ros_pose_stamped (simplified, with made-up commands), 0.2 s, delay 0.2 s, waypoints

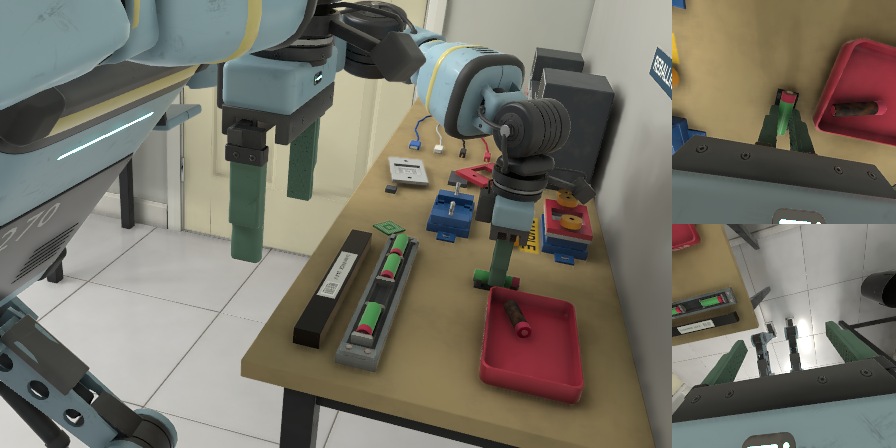R 412 -131 235, 0 0 -100, 0 -100 0, 110. L 608 257 22, 0 1 -100, 0 -100 -1, 16. Base. Camera 556 -571 446, -19 88 -42, 96 26 9
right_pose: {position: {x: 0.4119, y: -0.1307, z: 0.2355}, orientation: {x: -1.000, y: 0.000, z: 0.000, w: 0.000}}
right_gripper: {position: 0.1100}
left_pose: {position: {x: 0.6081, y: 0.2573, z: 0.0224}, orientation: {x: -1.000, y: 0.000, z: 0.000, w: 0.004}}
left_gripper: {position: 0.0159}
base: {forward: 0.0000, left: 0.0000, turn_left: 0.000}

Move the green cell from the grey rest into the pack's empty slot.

left_pose: {position: {x: 0.6081, y: 0.2573, z: 0.0325}, orientation: {x: -1.000, y: 0.005, z: -0.004, w: 0.001}}
left_gripper: {position: 0.0000}
base: {forward: -0.0002, left: -0.0001, turn_left: 0.000}
